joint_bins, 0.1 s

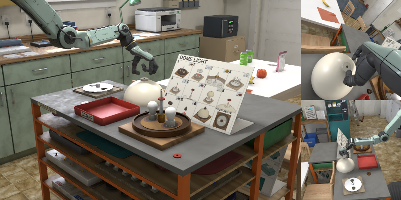R joints -29 34 60 -27 -70 49, 724 271 139, -3 -1 -100, 96 -29 -3, 27, tips 22 24 130, 22 88 131, 8 52 89, -14 48 80. Torso joints 836. Base. Camera 147 -1456 606, 32 90 -31, 94 -33 -1

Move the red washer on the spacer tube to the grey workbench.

132 122 146 132 120 120 56 128 128 128 128 128 128 128 128 128 128 128 128 128 128 128 128
